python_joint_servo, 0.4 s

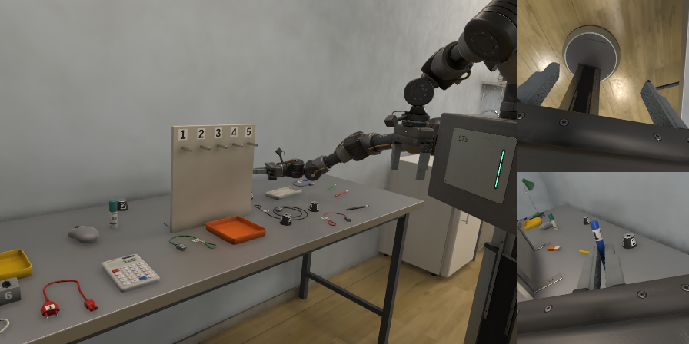R joints 43 74 -84 52 41 21 -77, 597 -744 127, 100 5 -7, 5 -100 0, 8. L joints 135 -3 -92 116 -62 38 -141, 315 -39 305, 0 0 -100, 0 -100 0, 110. Torso joints 739. Base. Camera 930 841 503, -22 -95 -23, -98 21 7
right.servo_j([0.754, 1.286, -1.472, 0.900, 0.708, 0.373, -1.350])
right.gripper.move(0.008)
left.servo_j([2.363, -0.055, -1.600, 2.033, -1.084, 0.656, -2.468])
left.gripper.move(0.110)
torso.move(0.739)
base.move(0.000, 0.000, 0.000)

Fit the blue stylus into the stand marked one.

right.servo_j([0.723, 1.248, -1.457, 0.841, 0.731, 0.392, -1.333])
right.gripper.move(0.000)
